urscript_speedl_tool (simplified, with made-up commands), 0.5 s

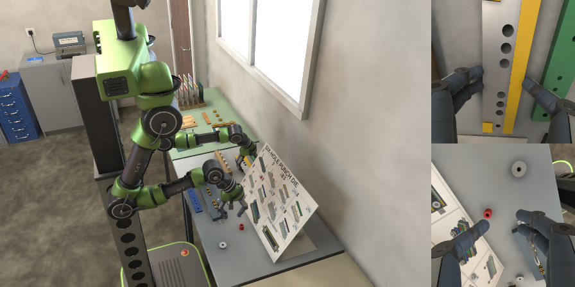R 43 997 925, 0 100 0, -100 0 2, 38, tips 0 -28 146, 12 26 146, -12 28 147. L 141 1098 1349, -1 100 -1, 95 1 30, 51, tips 0 34 145, 12 -34 146, -12 -34 146. Base. Camera 1935, -1 57 82, 100 2 0

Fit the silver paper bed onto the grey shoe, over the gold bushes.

right: speedl(in_tool([0.000, 0.000, 0.000, 0.00, 0.00, 0.00]), a=5)
right: rq_move(178)
right: set_thumb([0.000, 0.000, 0.000])
right: set_index([0.000, 0.000, 0.000])
right: set_middle([0.000, 0.000, 0.000])
left: speedl(in_tool([0.034, -0.034, -0.139, 0.00, 0.00, 0.00]), a=5)
left: rq_move(183)
left: set_thumb([0.000, 0.000, 0.000])
left: set_index([0.000, 0.000, 0.000])
left: set_middle([0.000, 0.000, 0.000])
set_base([0.000, 0.000, 0.000])
